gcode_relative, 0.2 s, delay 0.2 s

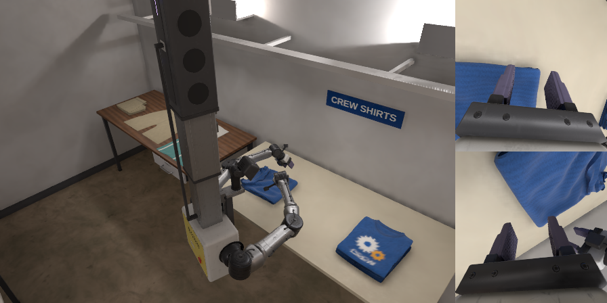R 587 234 141, 31 43 -85, -13 90 41, 50. L 766 395 142, 56 -15 -82, 24 -91 33, 49. Base. Camera -379 -1114 1529, 35 76 -55, 89 -45 -7

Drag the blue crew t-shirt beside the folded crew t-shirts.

T1 G91 G1 X-0.5 Y0.6 Z-5.0 A0.0 B0.7 C1.0 S50.1
T2 G91 G1 X-0.7 Y-5.3 Z-4.9 A1.8 B1.0 C0.0 S51.8
